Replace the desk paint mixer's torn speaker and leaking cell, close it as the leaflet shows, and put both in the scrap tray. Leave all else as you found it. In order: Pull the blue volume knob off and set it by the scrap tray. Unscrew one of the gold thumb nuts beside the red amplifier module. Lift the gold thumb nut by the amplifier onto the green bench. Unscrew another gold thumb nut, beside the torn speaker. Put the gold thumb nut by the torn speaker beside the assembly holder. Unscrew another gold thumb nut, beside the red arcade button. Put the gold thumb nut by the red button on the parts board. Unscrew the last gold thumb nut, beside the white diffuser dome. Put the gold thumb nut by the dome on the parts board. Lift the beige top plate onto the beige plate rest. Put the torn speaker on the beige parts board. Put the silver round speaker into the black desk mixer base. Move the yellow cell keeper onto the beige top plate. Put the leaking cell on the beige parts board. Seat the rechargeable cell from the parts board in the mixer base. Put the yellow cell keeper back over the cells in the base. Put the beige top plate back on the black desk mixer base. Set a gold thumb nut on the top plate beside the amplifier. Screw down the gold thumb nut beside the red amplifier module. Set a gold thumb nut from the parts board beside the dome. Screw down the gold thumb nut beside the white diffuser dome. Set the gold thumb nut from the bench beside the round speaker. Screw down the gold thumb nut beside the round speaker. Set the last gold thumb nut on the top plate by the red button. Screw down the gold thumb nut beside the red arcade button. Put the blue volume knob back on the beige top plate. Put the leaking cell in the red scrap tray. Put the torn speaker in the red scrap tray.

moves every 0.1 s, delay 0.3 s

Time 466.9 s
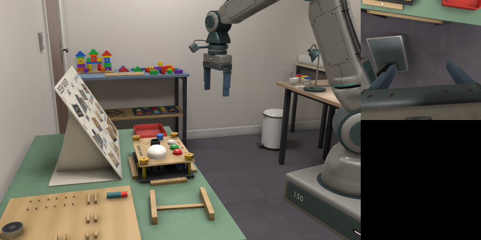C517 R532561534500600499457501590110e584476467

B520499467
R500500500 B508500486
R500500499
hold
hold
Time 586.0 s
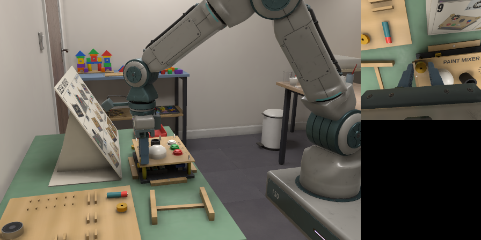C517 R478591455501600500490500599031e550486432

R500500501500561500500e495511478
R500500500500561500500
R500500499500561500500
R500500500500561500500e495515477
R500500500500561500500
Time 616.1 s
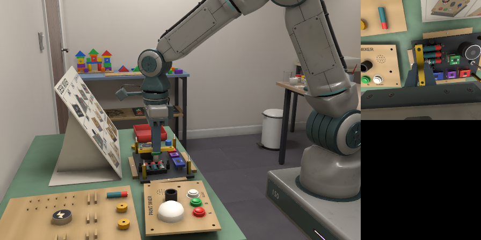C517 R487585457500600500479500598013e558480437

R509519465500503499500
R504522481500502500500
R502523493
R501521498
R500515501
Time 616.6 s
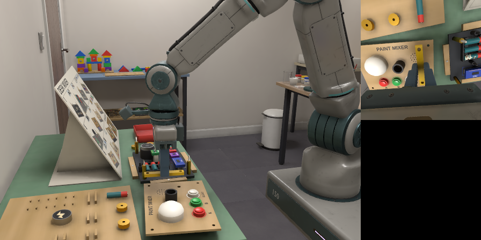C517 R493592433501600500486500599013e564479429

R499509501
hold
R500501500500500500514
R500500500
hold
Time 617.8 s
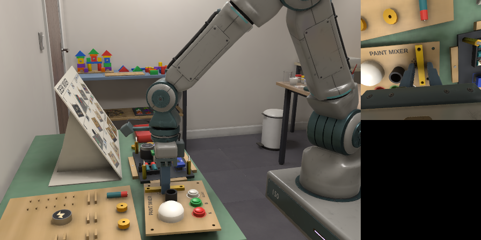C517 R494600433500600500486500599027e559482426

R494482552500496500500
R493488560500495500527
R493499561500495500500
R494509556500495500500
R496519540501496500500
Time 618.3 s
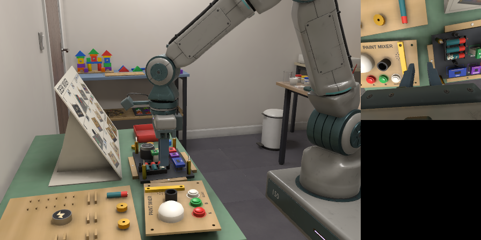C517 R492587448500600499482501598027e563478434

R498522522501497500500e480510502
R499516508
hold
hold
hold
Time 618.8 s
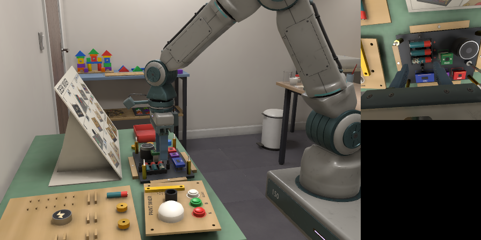C517 R489594469500600499475501597054e554482440

hold
hold
R500505500
R500510500
R500514500
R500513500
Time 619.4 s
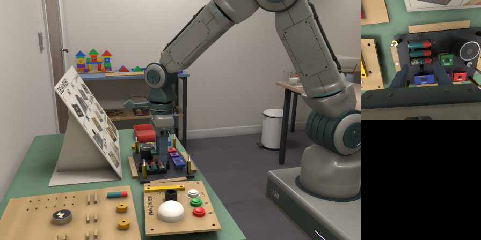C517 R489594469500600500475500597054e553482440

R500510501
R499507500
R499504500
hold
R500501500500500500493
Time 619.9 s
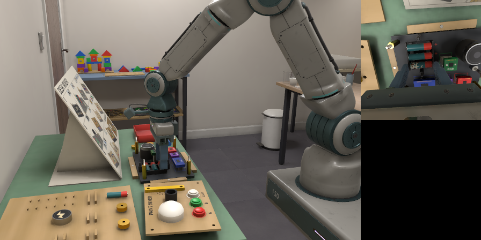C517 R489600469500600500475500597054e550484440

hold
R500501500500500500493
hold
hold
hold
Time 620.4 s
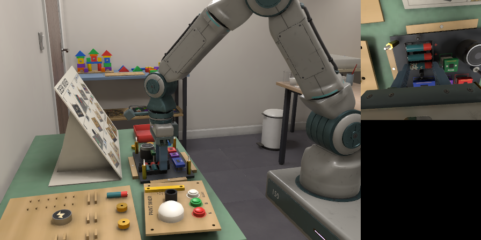C517 R489601469500600499475501597049e549484440

R500500500497500499490
R500499500493500498500
R500498500491500498500
R500497500492500498500
R500497500498500500500
R500497500505500502500
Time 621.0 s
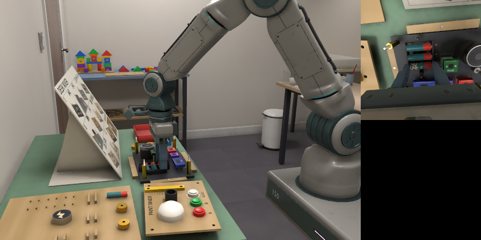C517 R489600469502600494475506597049e548485442

R500496499509500503500
R500496499509500502500
R500498499506500501500
hold
R500500501
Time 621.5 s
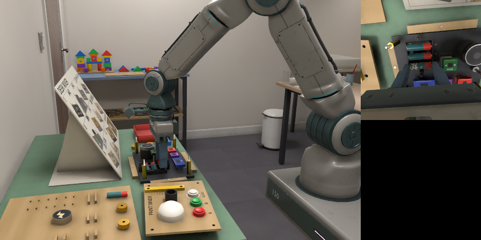C517 R489599469500600498475502597049e549484442

hold
hold
hold
R500487500
R499474498
R496463491
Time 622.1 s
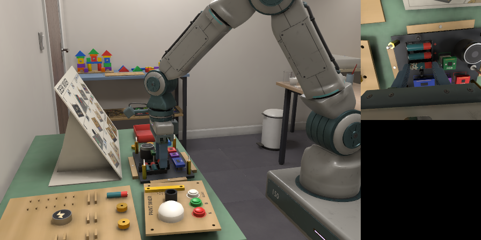C517 R489599469500600501475499597049e550484439

R491462481
R483470465
R477482452
R473495445499499500500
R473504443e484514475
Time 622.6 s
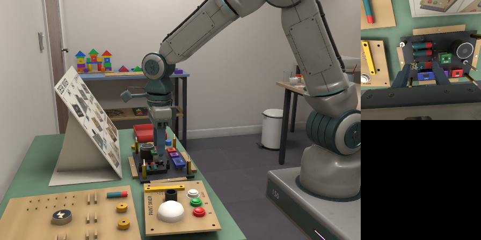C517 R487586466500600501475499597049e557480439

R473511444
R473516444499500500500
R474520446
R475523449
R479525456
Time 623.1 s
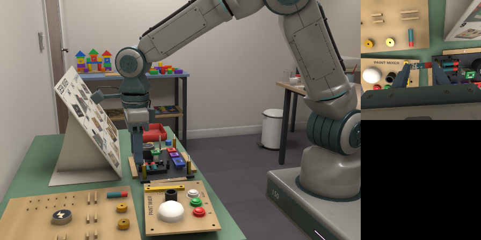C517 R474583438500600501474499597049e553485428

R484526466499499500500
R492525482
R497523494
R500516500
R500509501
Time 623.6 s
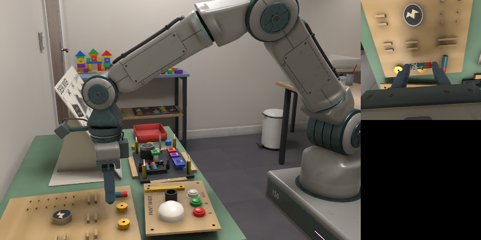C517 R463595414501600500474500597049e542497416

hold
R500501500500500500511
R500500500
hold
hold
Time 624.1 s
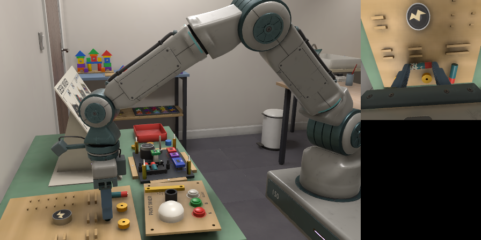C517 R463603412501600500474501596049e539500415

hold
hold
R500493503500510500500
R501486507500522500500
R502486514500537500500e507497494
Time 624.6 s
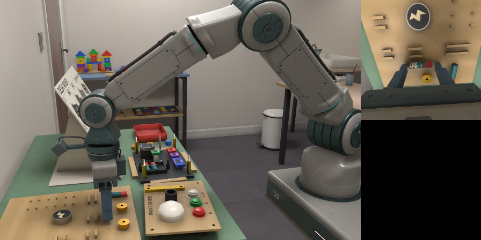C517 R463603412501600500474501596060e539500415

R502492519500547500500e505500491
R502497521500553500500e503502491
R502497521500554500500e502502492
R503498522500554500500e501504492
R503499522500554500500e500505492
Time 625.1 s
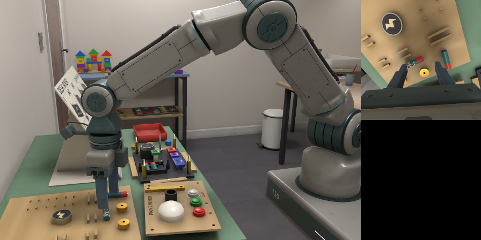C517 R463598418500600500521500598060e541499413

R503499522500553500500e499506492
R502499520500548500500e498507493
R501501512500530500500
hold
hold
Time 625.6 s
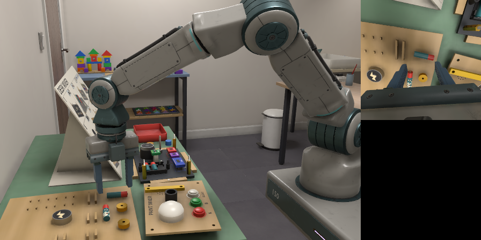C517 R464597429500600500593500538060e542501409

R500499500500500500500
hold
hold
R500506500500498500500
R500512501500497500500
R500515501500497500500
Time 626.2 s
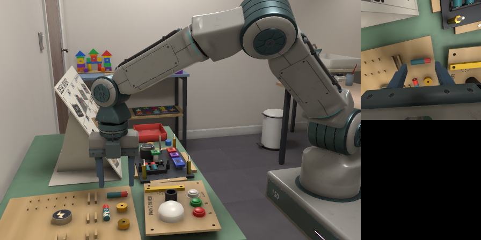C517 R465597432501600500599499512060e541502408

R500513501500497500500
R500508501
hold
hold
R500500499500500500460
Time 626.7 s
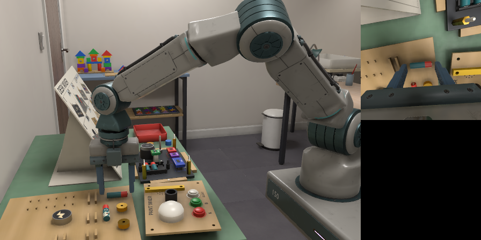C517 R464602432500600500599500516060e539504408

R500500499500500500460
R500500500500500500460
R500500500500500500490
R500500500500500500490
R500500500500500500490
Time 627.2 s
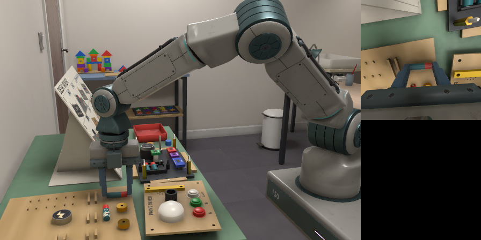C517 R464603432501600500599499516049e539505408

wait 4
R500491500
R501482501500498500500
R503472504499488500500
R506469510498477500500
R515466522497464500500
R524467534497455500500e520468534
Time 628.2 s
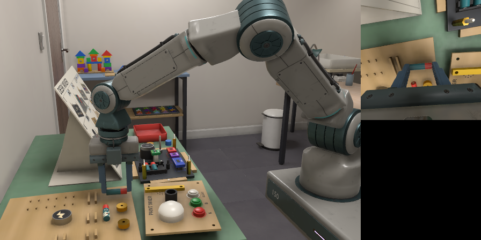C517 R465600432501600500598499517049e540503408

R530474544496451501500e521469539
R532484548496450501500
R534495551496449502500
R533505549496449503500
R528518540497453503500
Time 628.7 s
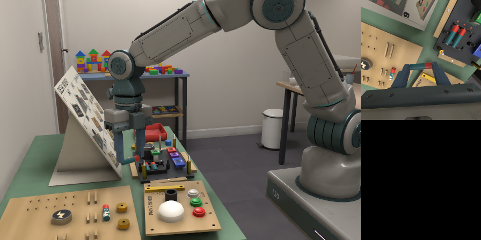C517 R473584445501600495568503573049e549488423

R521528529497459503500
R512529516498471502500
R504524507499485502500
R500514501500494501500
hold
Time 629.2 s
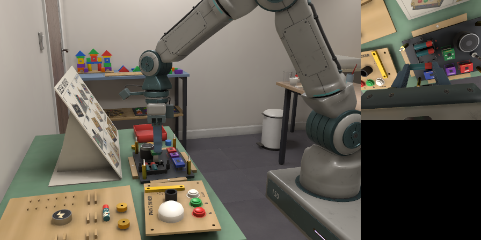C517 R488589467503599489489512599049e553482442

hold
hold
hold
R500503500
R500505500
R500507500
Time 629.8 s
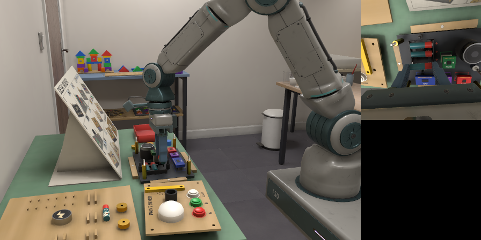C517 R489595469503599488475512596049e550484444

R500507500
R500505501
R499502502501500500500
R499501501506500502500
R500503500511500503500e505498481
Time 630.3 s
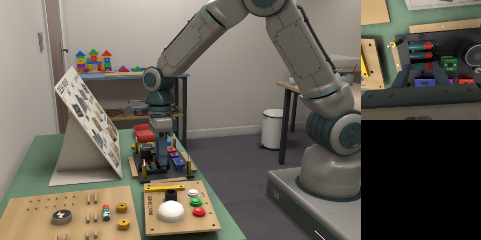C517 R489598469503599488475512596049e548485444

R501504499510500502500
R500505499
R500505501
R500505500
R500505500
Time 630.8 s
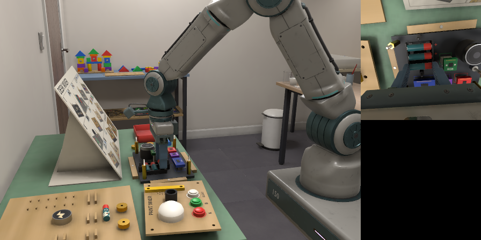C517 R489599469500600499475501597049e549484439

hold
R500500500
R500499500500500500510
R500498500500500500505
hold
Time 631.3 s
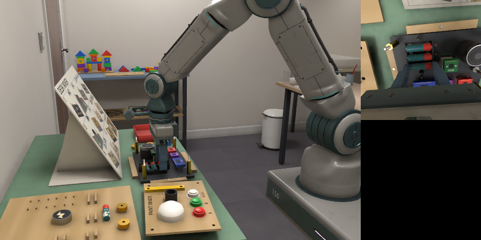C517 R489601469500600500475500597049e548485438

hold
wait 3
R500495500
R500491500500500500466
R501492500
hold
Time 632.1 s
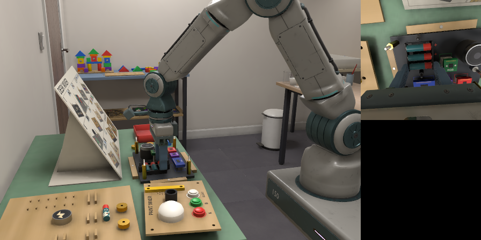C517 R489600469500600500475500597054e549485438

R500500500
hold
R500502500
R500504500
R500506500
R500506500
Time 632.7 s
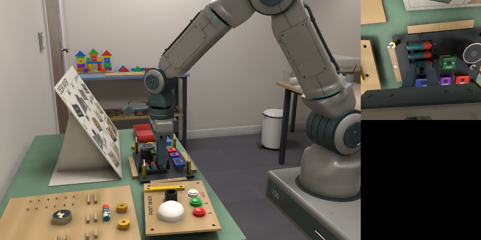C517 R489598469500600500475500597020e550484439

R500505500
R500505500
R500506500
hold
hold
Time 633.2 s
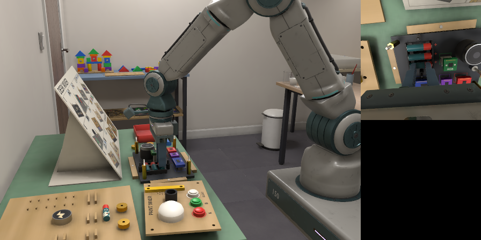C517 R489600469500600500475500597020e549484439

R500495500
R500486498
R501479490500501500500
R503479479500502500500
R505487461500504500500
R506494446500505500508
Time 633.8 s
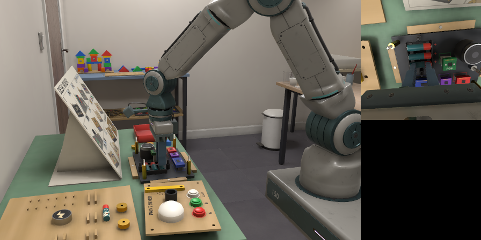C517 R489599469500600500475500597020e550484439

R507501438500505500500
R507504440500505500500
R506506451499504500500
R504506465499503500500
R502504482e502503490
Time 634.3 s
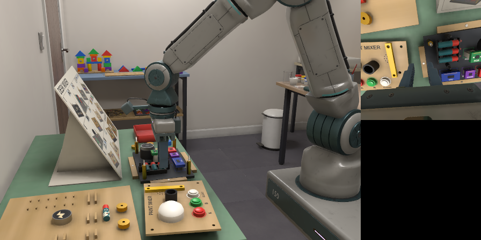C517 R492592448500600500482500598028e560480432

hold
hold
R500500501
hold
hold
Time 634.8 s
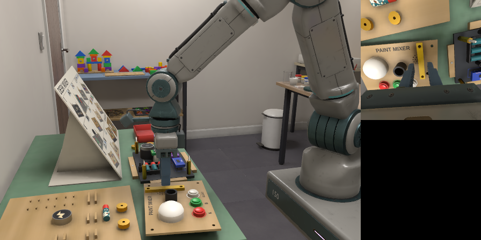C517 R494594432500600500486500599028e563481426

R500505500
R499511500
R499514500
R500513500
R500508501
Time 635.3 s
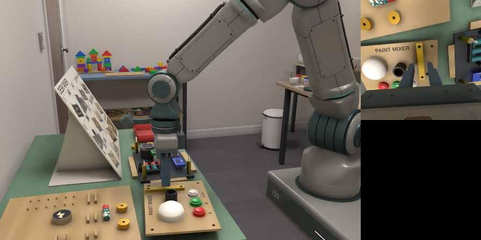C517 R494596433500600500486500599028e562481426

hold
R500500500
R500500499500500500472
hold
hold
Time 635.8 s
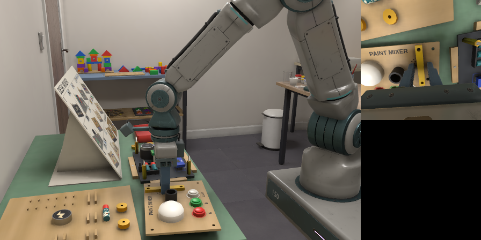C517 R494600433500600500486500599028e559483424

hold
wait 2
R500487501
R500474503
R497468513500499500500
R494472526500497500500
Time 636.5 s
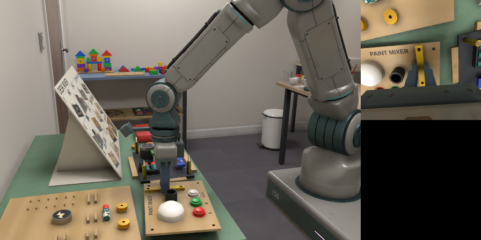C517 R494600432500600500486500599013e559483424

R488479543500496500500
R486485555500495500500
R485493560500495500500
R486500557501495500500
R489508544
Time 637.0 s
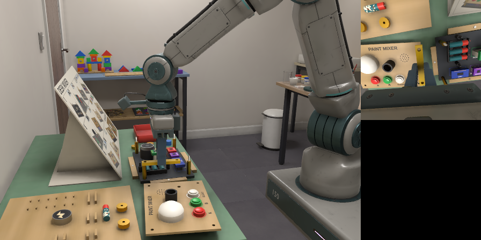C517 R490586445500600499482501598013e563479431

R493514528501498500500e480510504
R496519513
R499519504
R500513500
hold
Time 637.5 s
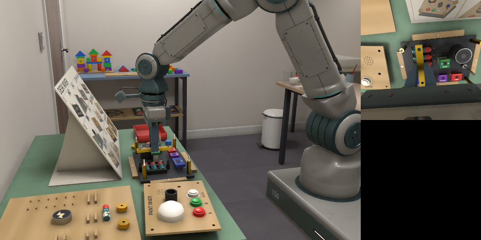C517 R484589468500600500476500597013e553483438

hold
R500500500
hold
R501502500
R501504500
R500506500
R500506501
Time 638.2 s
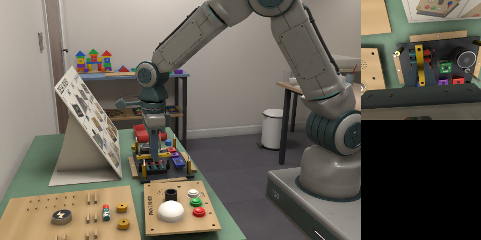C517 R484593468500600500476500597013e550485438

R500504501
R500503500
R500503500
R500503500
R500504500
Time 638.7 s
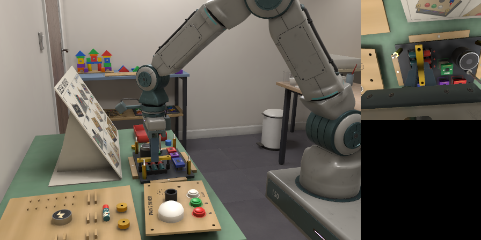C517 R484596468500600500476500597013e549485438

R500505500
R500506500
R501505500
R501504500
hold
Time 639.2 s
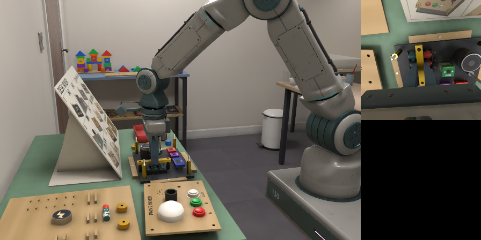C517 R484598468500600500476500597013e547486438

R500500500
hold
R500500500500499500513
hold
hold
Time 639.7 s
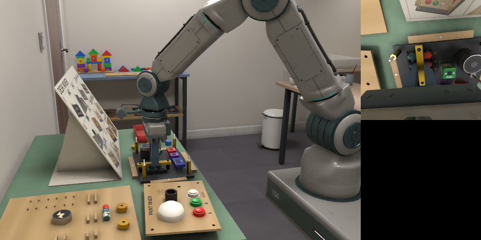C517 R484599468500600500476500597013e547486438

hold
R500498500
R501491500
R503483497500501500500
R511480488
R520480476500502500500
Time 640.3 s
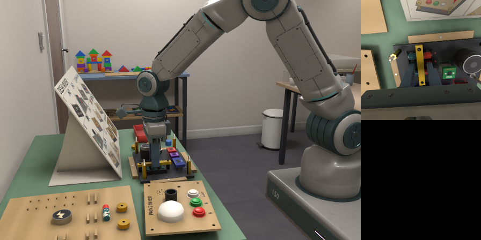C517 R484599468500600500475500597026e547486438

R524485460499503500500
R524490448499504500517
R521495442500504499500
R518498439500504499500e522494483
R513502440500504500500e515498481
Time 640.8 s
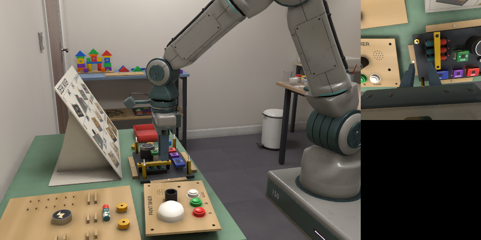C517 R492590456500600499478501598028e559480436

R508504443500503500500
R500505455499503500500
R493505469
R493503484
hold
